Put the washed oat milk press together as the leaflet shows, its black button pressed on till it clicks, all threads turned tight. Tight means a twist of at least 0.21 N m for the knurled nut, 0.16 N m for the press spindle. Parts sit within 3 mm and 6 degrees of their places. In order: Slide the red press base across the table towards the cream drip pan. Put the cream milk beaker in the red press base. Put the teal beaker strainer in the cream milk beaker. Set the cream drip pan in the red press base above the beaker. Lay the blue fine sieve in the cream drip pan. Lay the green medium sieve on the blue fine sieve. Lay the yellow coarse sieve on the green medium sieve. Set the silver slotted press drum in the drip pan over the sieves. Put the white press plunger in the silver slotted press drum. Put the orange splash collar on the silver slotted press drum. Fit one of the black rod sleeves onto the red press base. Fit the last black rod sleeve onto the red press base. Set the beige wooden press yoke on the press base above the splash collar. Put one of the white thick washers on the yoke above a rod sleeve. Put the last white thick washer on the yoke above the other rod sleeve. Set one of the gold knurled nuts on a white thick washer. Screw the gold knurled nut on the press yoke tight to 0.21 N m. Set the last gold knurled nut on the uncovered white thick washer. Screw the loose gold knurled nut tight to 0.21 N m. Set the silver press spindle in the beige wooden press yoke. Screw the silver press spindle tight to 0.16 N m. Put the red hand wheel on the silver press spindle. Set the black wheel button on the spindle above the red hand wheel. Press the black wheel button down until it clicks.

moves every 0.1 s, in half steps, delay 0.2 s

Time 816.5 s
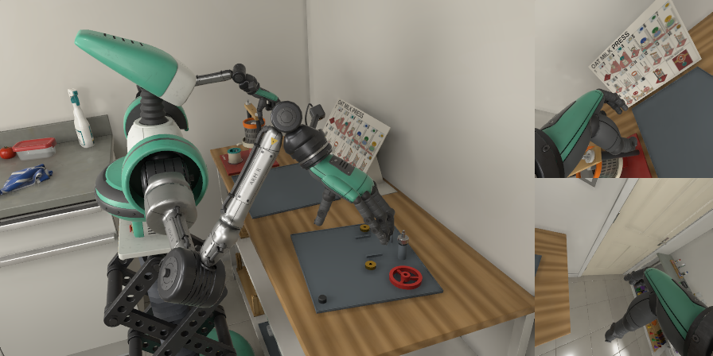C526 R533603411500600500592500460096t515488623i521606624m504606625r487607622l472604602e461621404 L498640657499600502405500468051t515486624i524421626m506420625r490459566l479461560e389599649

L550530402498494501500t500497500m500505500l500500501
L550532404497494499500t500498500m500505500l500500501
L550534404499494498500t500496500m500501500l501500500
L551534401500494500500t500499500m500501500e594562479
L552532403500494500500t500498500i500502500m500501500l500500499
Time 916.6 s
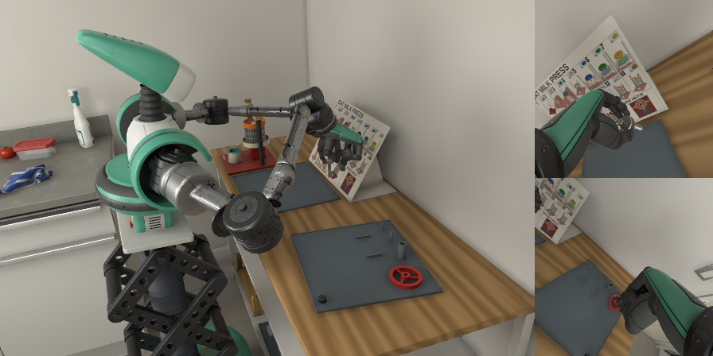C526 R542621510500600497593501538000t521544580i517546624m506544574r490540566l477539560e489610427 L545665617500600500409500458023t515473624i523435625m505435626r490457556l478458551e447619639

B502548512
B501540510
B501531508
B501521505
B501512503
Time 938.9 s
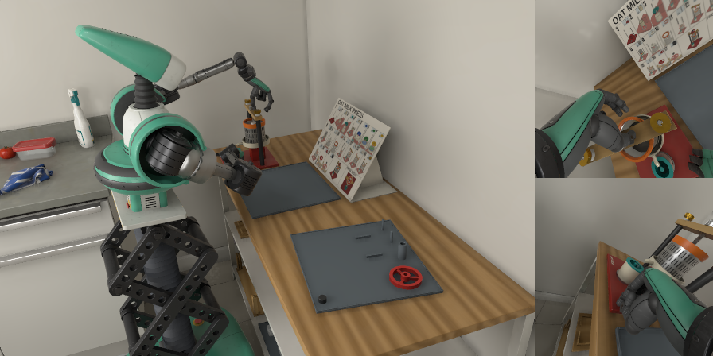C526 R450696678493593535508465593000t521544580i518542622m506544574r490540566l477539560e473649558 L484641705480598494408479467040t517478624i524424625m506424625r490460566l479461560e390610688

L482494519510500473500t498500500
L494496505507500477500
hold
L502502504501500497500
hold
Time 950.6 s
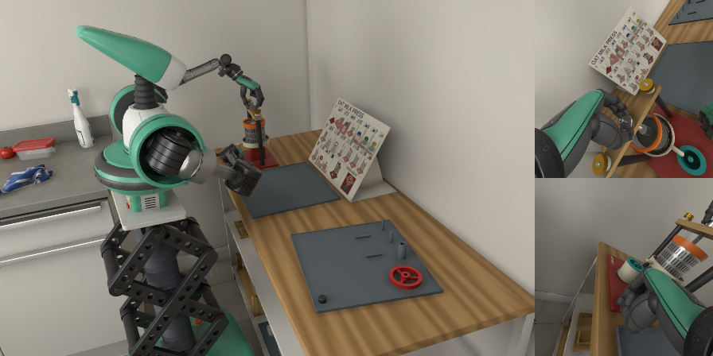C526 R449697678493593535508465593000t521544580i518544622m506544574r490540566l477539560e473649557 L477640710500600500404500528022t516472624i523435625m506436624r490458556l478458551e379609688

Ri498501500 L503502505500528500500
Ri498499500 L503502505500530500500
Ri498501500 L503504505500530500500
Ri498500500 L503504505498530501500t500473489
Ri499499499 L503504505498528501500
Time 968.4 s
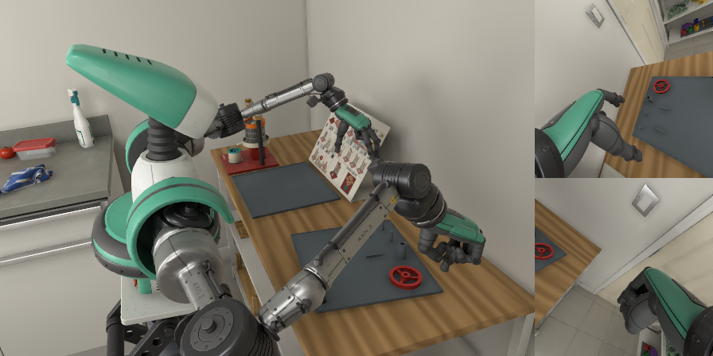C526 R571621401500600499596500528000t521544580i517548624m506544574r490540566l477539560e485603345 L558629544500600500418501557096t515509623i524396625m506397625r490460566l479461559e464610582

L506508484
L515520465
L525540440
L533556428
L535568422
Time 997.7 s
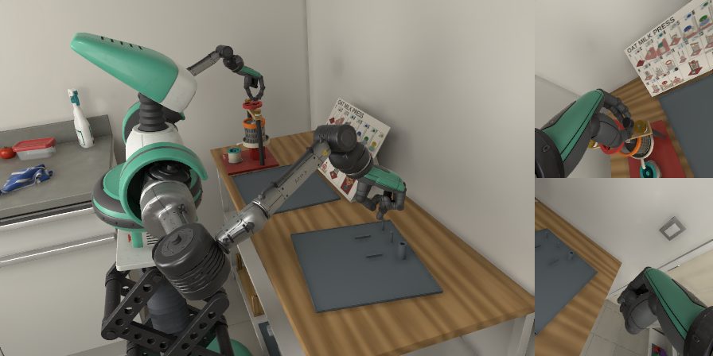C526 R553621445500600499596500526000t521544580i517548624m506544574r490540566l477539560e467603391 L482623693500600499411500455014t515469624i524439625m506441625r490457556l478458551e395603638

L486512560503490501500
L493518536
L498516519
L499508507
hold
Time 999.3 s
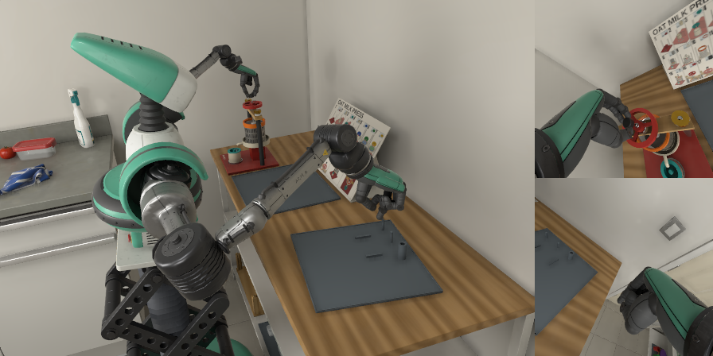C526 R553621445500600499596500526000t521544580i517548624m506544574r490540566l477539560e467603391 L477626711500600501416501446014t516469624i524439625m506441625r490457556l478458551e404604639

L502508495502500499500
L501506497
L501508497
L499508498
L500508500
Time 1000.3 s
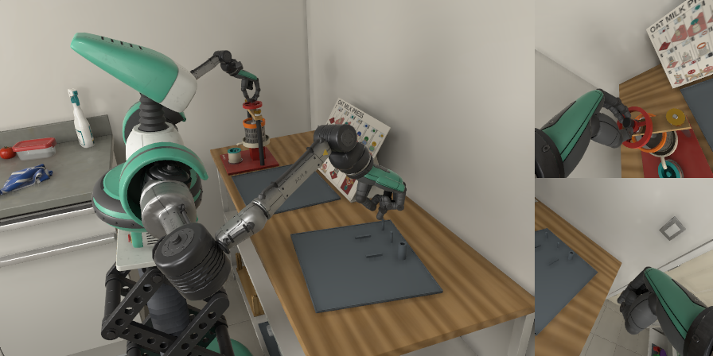C526 R553621445500600499596500526000t521544580i517548624m506544574r490540566l477539560e467603391 L477631710501600502416502446014t516469624i524439625m506441625r490457556l478458551e400604639

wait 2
Lt501493498i499505498m500502499
Lt500499500i500501500m500501500
Lt500501500i500499500m500499500
Lt500502500i500498500m500498500
Lt500502500i500498500m500498500
Lt500503500i500497500m500497500
Lt500507500i500492500m500490500r500501502l500501502
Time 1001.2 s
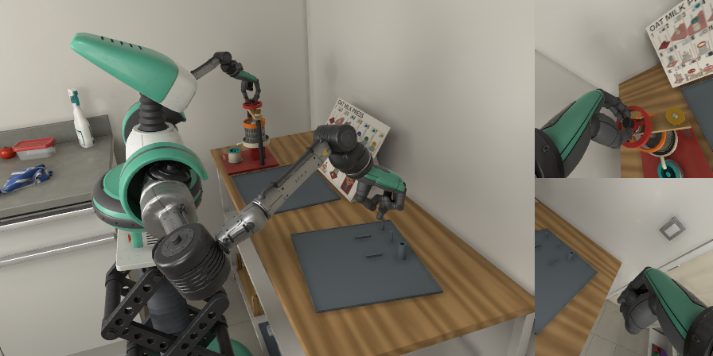C526 R553621445500600499596500526000t521544580i517548624m506544574r490540566l477539560e467603391 L477632710501600502416502446018t515471624i524437626m506439625r490457556l478458551e400604639

Lt500506500r500502506l500501503
Lr500501505l501503504
Lr500501503l501501505
Lr500502504l500500503
Ll500500503
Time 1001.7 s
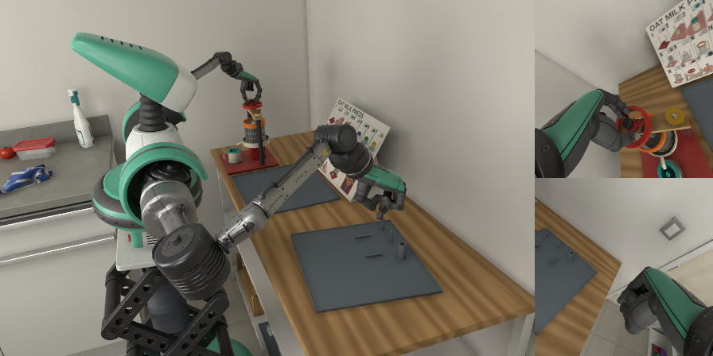C526 R553621445500600499596500526000t521544580i517548624m506544574r490540566l477539560e467603391 L477632710501600502416502446034t515478624i524429626m506429626r490459561l479461555e399604639

hold
Lr500500502
L500494500l500500501
L500486500r500499501l500500501
L499480498501500497500r500499501
L495480498504500489500
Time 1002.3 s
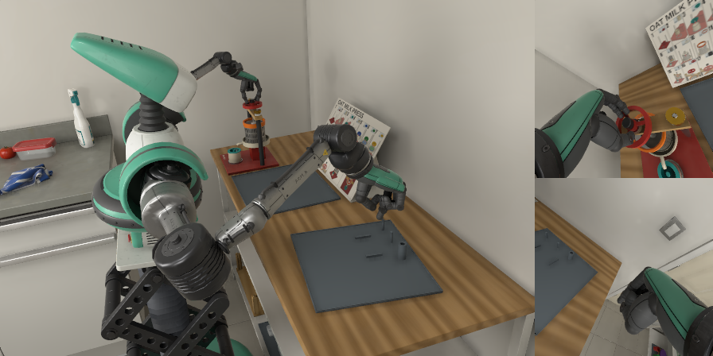C526 R553621445500600499596500526000t521544580i517548624m506544574r490540566l477539560e467603391 L477631710501600502416502446035t515478624i524429626m506428626r490461565l478461559e400604639

L493482499507500481500
L490486498508500474500
L489488496506500471500
L488490497507500468500
L490492498507500472500e453494484
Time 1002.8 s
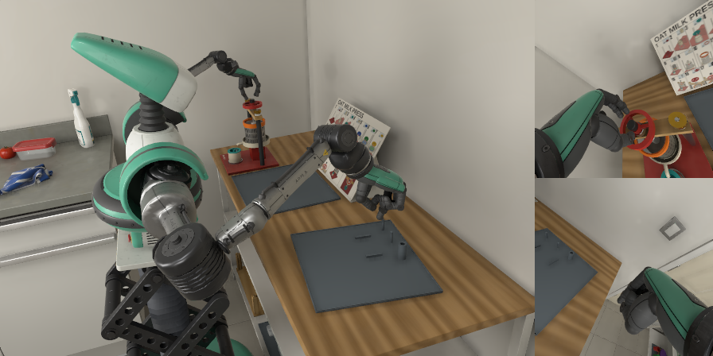C526 R553621445500600499596500526000t521544580i517548624m506544574r490540566l477539560e467603391 L477627710512599506417514446035t515478624i524429626m506428626r490460566l478461559e393602637

L493496499504500480500
L497498499501500488500
hold
hold
hold
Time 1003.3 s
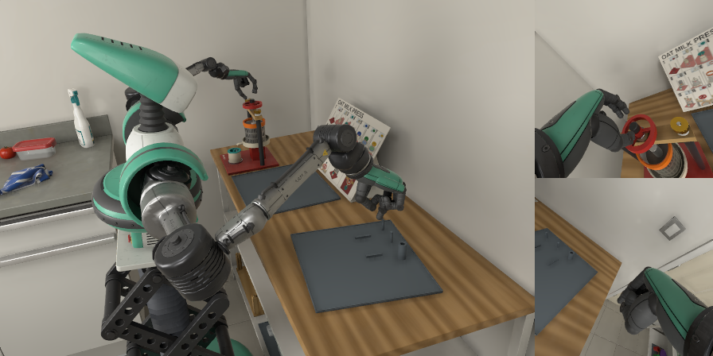C526 R553621445500600499596500526000t521544580i517548624m506544574r490540566l477539560e467603391 L475625709532594511422532447035t515478624i524429626m506428626r490460566l478461559e382601634

Lt503498500i500497500
Lt526486499i501481500m500489503r500500502l501500501
Lt547466487i502459494m500462502r498494531l501502511
Lt549447470i502440479m499442493r494454554l493482538
Lt525438457i501451476m498434476r490411539l481441540
Lt495446459i501469478m498459480r489406505l480418515
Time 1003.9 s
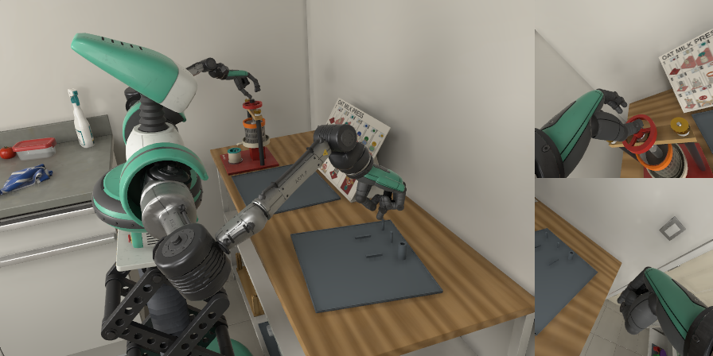C526 R553621445500600499596500526000t521544580i517548624m506544574r490540566l477539560e467603391 L475625709532594510422533447041t551459620i525400624m507405629r492460583l479463566e382601634

Lt485467474i500487488r498440483l486437493
Lt492489492i499500500m499494494r502479487l495476488
Lt498505505i494519516m499515510r503498498l498495495
Lt496521513i491551529m499564516r504540516l501516509
Lt484535512i492579523m501598488r506585501l510552509
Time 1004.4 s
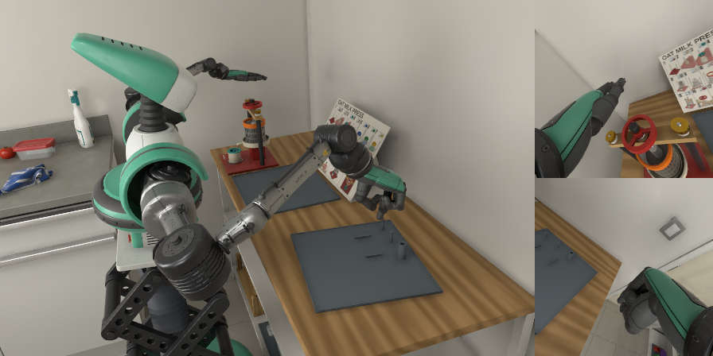C526 R553621445500600499596500526000t521544580i517548624m506544574r490540566l477539560e467603391 L475625709532594510422533447027t559398575i526360601m504352607r481361604l459385592e382601634

Lt471544503i497572510m502584461r508590466l518575482
Lt471539494i499543499m502543455r506557449l516559463
Lt480526495m501510476r503518460l511526460
Lt489513495m501503493
Lt495504498i500502500m501501496r500501495l501500493
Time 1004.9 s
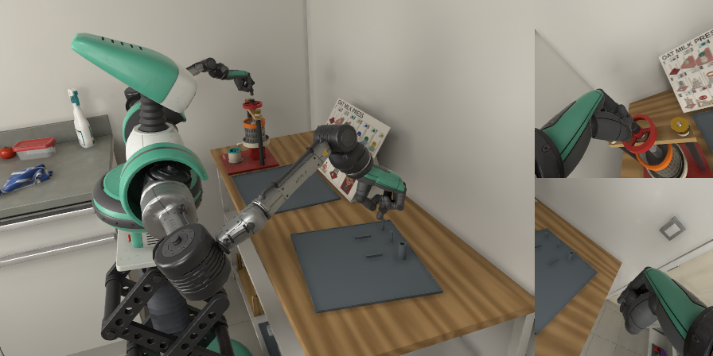C526 R553621445500600499596500526000t521544580i517548624m506544574r490540566l477539560e467603391 L475625709532594510422533447000t530447585i517446626m506456582r490459575l476461573e382601634

L500504500t497502498l500500497
L501518497502502499500i501505499m500499496r500500499
L501528497t499501499
L500530500
L500526500
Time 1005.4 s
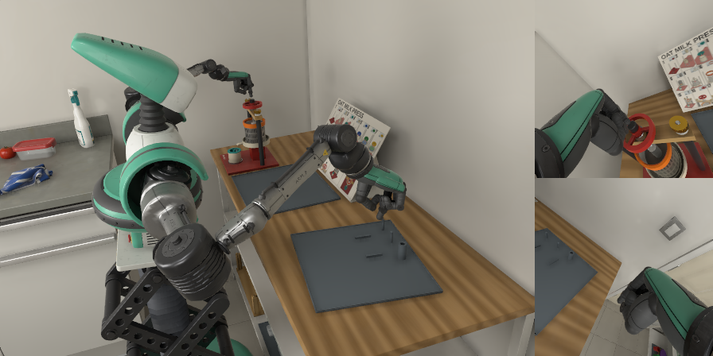C526 R553621445500600499596500526000t521544580i517548624m506544574r490540566l477539560e467603391 L475628709533594511421533448000t521455581i517451625m506457576r490460566l477462560e382601633

L500526500
L501532502i500501500
L503536503
L504540505i500503499
L504544505
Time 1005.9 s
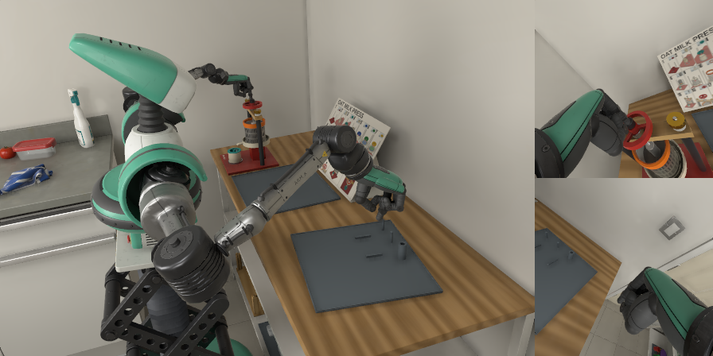C526 R553621445500600499596500526000t521544580i517548624m506544574r490540566l477539560e467603391 L475630709535593512422536448000t521456580i517450625m506456575r490460566l478462559e380600633

L504546505
L504546505
L504548505
L505550506494502507500i501504499
Li501505499
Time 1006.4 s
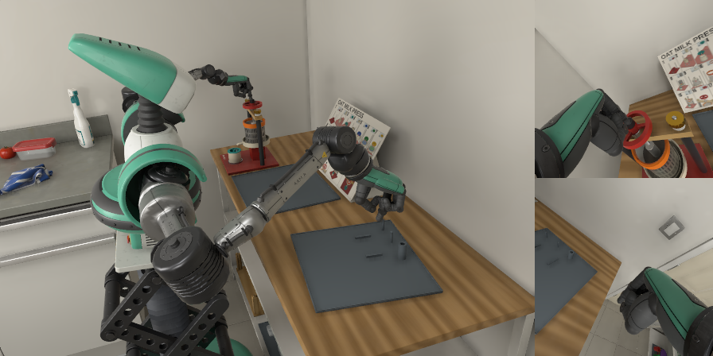C526 R553621444500600499596500526000t521544580i517548624m506544574r490540566l477539560e467603391 L475630709536592513423537448000t521456580i517449625m506456575r490460566l478462559e380601633

L507552506
Li501506498
Li501507497
hold
Li501507498
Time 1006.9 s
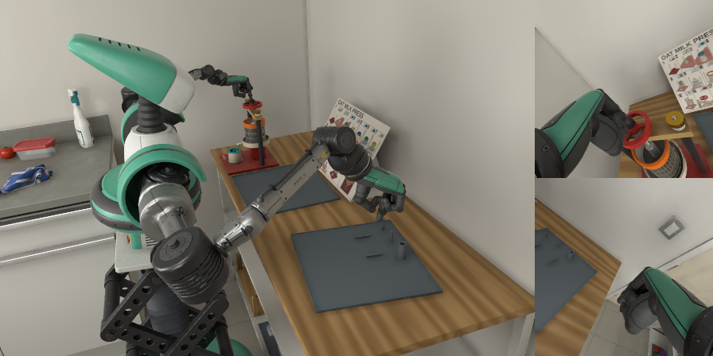C526 R553621444500600499596500526000t521544580i517548624m506544574r490540566l477539560e467603391 L475630708537592513423538448000t521456580i517448626m506456575r490460566l478462559e380601633

Li501510497
hold
Li502510496
Li501508497
hold
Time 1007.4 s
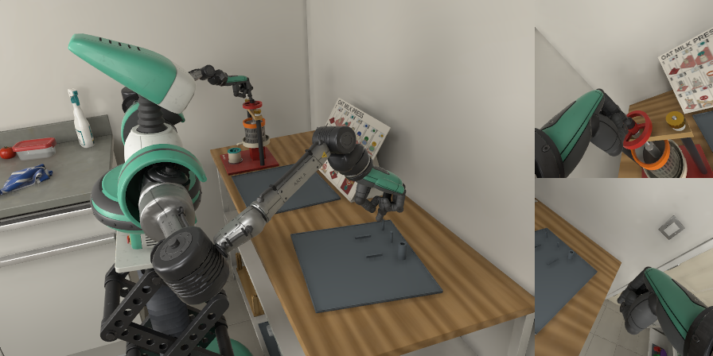C526 R553621444500600499596500526000t521544580i517548624m506544574r490540566l477539560e467603391 L475630709537592513423538448000t521456580i517450625m506456575r490460566l478462559e380601633

L502546504
L494532505494500511500
L476516509493494514500
L442504513491484519500
L412492519490476522500
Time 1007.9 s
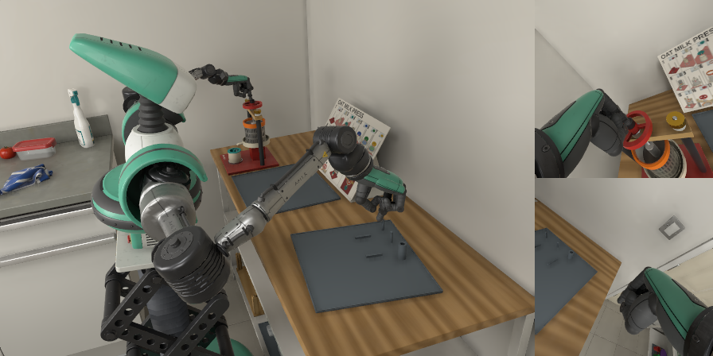C526 R553621444500600499596500526000t521544580i517548624m506544574r490540566l477539560e467603391 L475630709534593512422535448000t521456580i517451625m506456575r490460566l478462559e380601633

L402478517490472522500i499500500
L403470514490472522500i499496502
L407472512490472520500i499495502
L410476515489472518500i500498501
L409480518487472519500i500499500
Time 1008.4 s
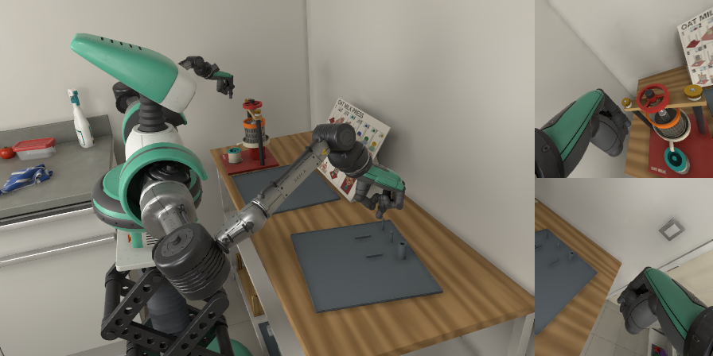C526 R553621446500600499596500526000t521544580i517548624m506544574r490540566l477539560e467603391 L452627713515599509431517429000t521456580i518454624m506456575r490460566l478462559e374595629

L409480518487474519500
L415480515488474517500
L429484513491480513500i500501500
L451488507493488508500
L471494504i500501500
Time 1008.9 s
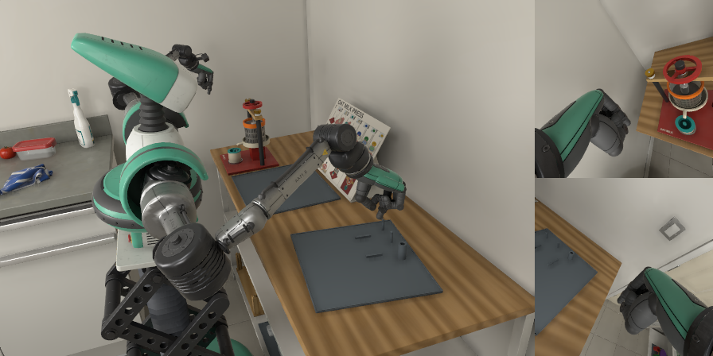C526 R553621446500600499596500526000t521544580i517548624m506544574r490540566l477539560e467603391 L428621717498600500449499414000t521456580i517453624m506456575r490460566l478462559e372590627

L487498501i500499500
L496500502
hold
Li500498501
Li500498501
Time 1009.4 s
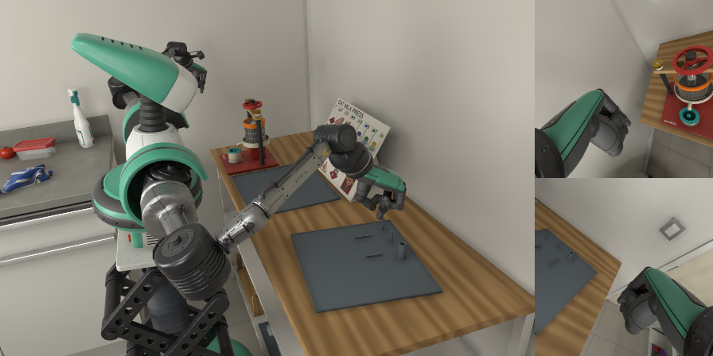C526 R553621445500600499596500526000t521544580i517548624m506544574r490540566l477539560e467603391 L423620718496600498452496412000t521456580i518454624m506456575r490460566l478462559e372589626

hold
Lt500499506i499492502m500500502
Lt498506527i499474505m499498519r500502511l501501504
Lt496529542i500460503m498477541r499495534l501500524
Lt495553536i503449498m498453545r497460553l498478545
Lt496548518i504463496m499441531r498433543l493443541
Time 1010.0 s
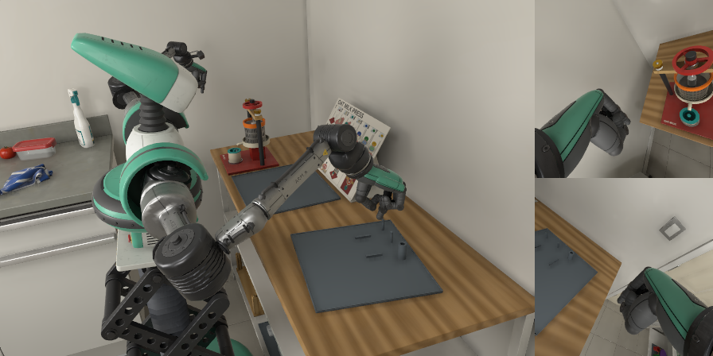C526 R553621445500600499596500526000t521544580i517548624m506544574r490540566l477539560e467603391 L423620718496600498452496412000t521456588i517447626m506457579r490461568l478462560e372589626

Lt498532502i503476496m500459512l492439521
Lt499513497i502489497m500478501r500471502l497455499
Lr500489498l500481493
Ll501492496
hold
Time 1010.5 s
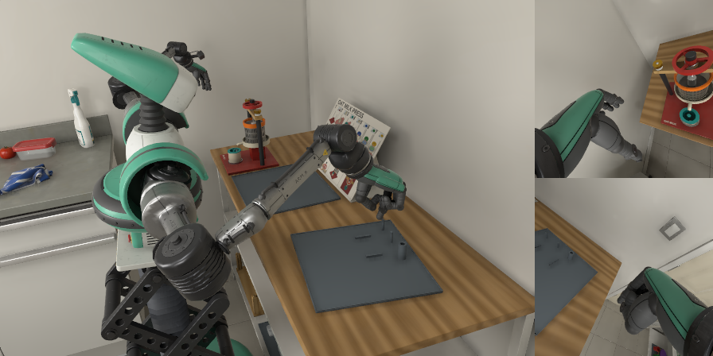C526 R553621445500600499596500526000t521544580i517548624m506544574r490540566l477539560e467603391 L423620718496600498452496412096t515511623i521396625m504397626r488398623l471404606e372589626

Rt500500506i499507502m500500503
Rt499493527i499525505m499504520r500498511l501498503
Rt496471543i500540504m498525543r499506535l501498523
Rt495452537i502546499m498549546r498540553l498522545
Rt496450517i505535495m499558530r498559544l493557541
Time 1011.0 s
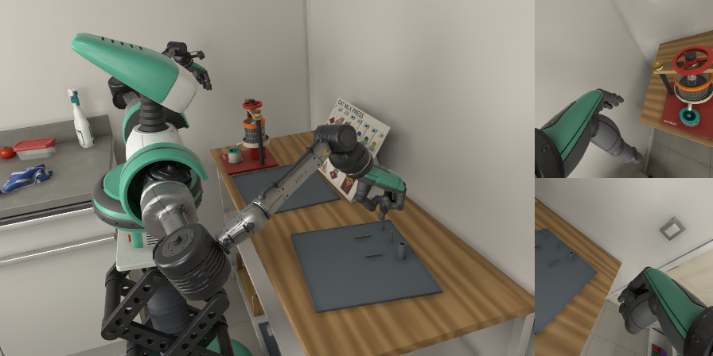C526 R553621445500600499596500526000t520544588i516556627m506543580r490540568l478539561e467603391 L423620718496600498452496412096t515513623i521394624m504394625r488393621l472396602e372589626

Rt498469502m500536510r499554521l494562521
Rt499485497m500520500r500531503l497546498
Rr500515498l500517494
Rr500509498l500508496
Rm500502500r500505499
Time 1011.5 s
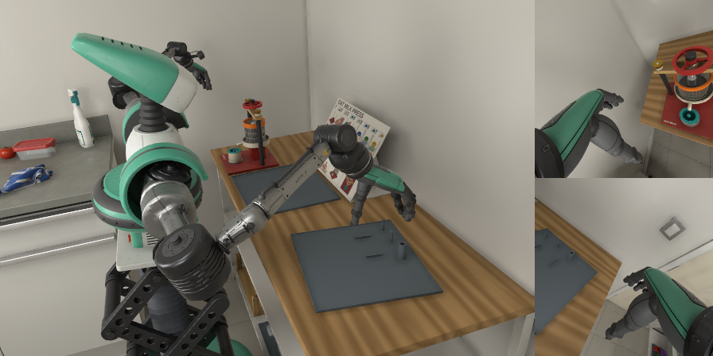C526 R553621445500600499596500526096t515490624i521601626m504601626r488598623l472597606e467603391 L423620718496600498452496412096t515513623i521394624m504394625r488393621l472396602e372589626

hold
hold
hold
hold
hold
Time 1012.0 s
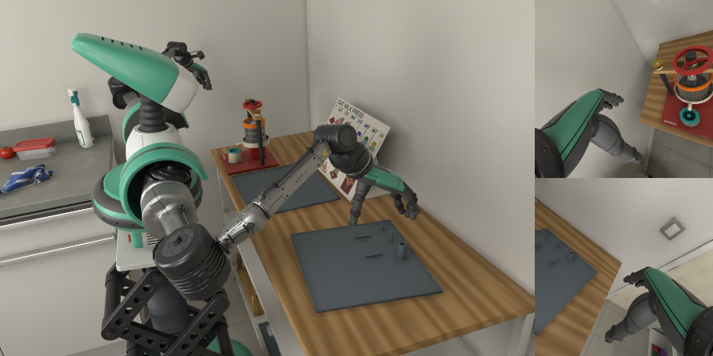C526 R553621445500600499596500526096t515487623i521602626m504607625r488607622l472605602e467603391 L423620718496600498452496412096t515513623i521394624m504394625r488393621l472396602e372589626

hold
hold
hold
hold
hold
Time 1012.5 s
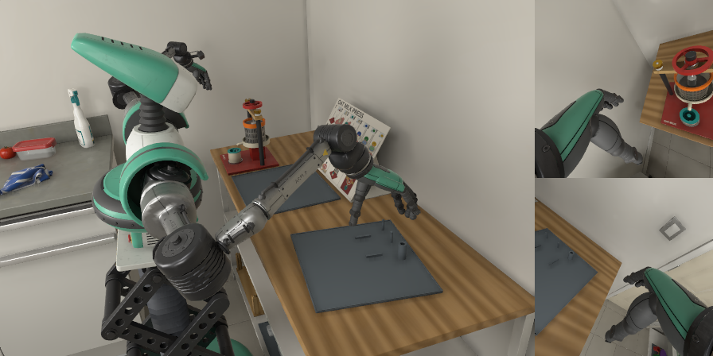C526 R553621445500600499596500526096t515487623i521602626m504607625r488607622l472605602e467603391 L423620718496600498452496412096t515513623i521394624m504394625r488393621l472396602e372589626

done
